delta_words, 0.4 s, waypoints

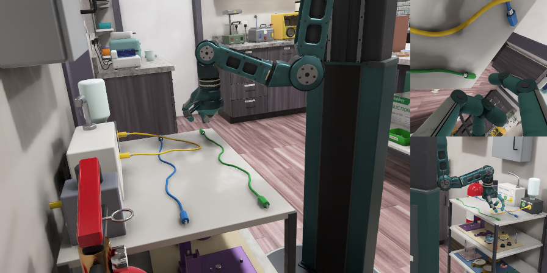R -37 295 1012, -26 74 62, -28 -67 69, 40, tips 0 29 106, 24 14 152, -24 14 152. Base. Camera 350, -2 33 94, 100 7 0

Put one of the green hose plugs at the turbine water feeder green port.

R right 5 down 17 away 12 tipnear 6 cw 7 tipright 3 close 1t500500499i500500500m500500500 B500500500
